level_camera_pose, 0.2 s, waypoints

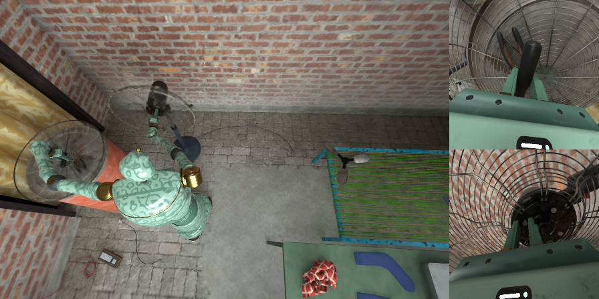R -598 1300 919, 5 -4 100, -21 98 5, 18. L -1202 1276 506, 0 100 0, -99 0 -16, 26. Base. Camera 2359, -4 91 40, 100 4 0
R351825480505496600479598505018 L200819376500600500401500484026 B500500500

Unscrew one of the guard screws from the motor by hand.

R351825480505496600436576506018 L200819376500600500401500484000
